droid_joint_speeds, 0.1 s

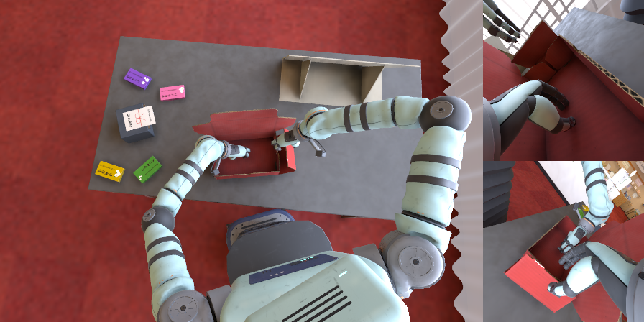R joints 92 56 -115 108 106 -27 -12, 407 -137 930, -4 -16 -99, 22 96 -16, 39, tips 12 13 104, 18 65 105, 3 65 105. L joints 48 24 -62 66 103 -59 -45, 448 26 794, 0 -1 -100, 3 100 -1, 23, tips 11 -23 104, 18 -58 105, 4 -58 105. Torso joints 332. Base. Camera 199 66 1886, 21 -4 -98, -27 -96 -2

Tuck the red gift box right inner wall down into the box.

[-1.77, 0.91, 1.54, -0.06, 1.61, -0.19, -2.71, 0.51, 0.000, 0.000, 0.000, 0.000, 0.000, 0.000, 0.000, 0.000, 0.000, 0.00, 0.00, 0.00, 0.00, 0.00, 0.00, -0.01, 0.68, 0.000, 0.000, 0.000, 0.000, 0.000, 0.000, 0.000, 0.000, 0.000, 0.000, 0.000, 0.000, 0.00]
